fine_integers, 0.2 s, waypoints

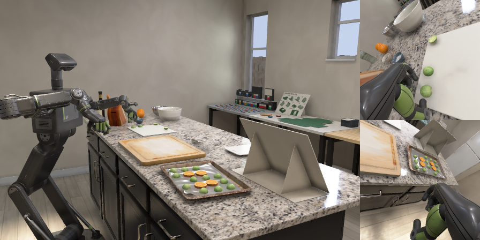R 425 -276 177, 0 -1 -100, 100 0 0, 30, tips 16 16 107, 16 78 108, 6 44 74, -10 40 66, -21 39 60. L 220 676 51, 1 0 -100, -18 -98 0, 29, tips 16 -16 107, 16 -78 107, 7 -44 74, -10 -41 66, -21 -39 59. Base. Camera 1163 -1647 534, -23 96 -18, 97 23 0
42505,-27625,17678,22183,22140,-101,2977,1561,1592,10689,1615,7771,10766,639,4367,7389,-999,4047,6581,-2111,3913,5975,22010,67571,5112,31250,-2786,94,2929,1603,-1640,10675,1609,-7765,10739,658,-4371,7432,-1034,-4050,6633,-2117,-3918,5942,0,0,0

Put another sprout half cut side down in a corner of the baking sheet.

42527,-27625,17654,22182,22140,-108,2969,1554,1573,10679,1536,7756,10765,640,4367,7399,-1007,4045,6595,-2159,3906,5939,21695,67874,4810,31282,-2806,63,2890,1597,-1642,10666,1612,-7736,10743,659,-4379,7388,-1043,-4057,6643,-2117,-3987,5885,-16,12,2
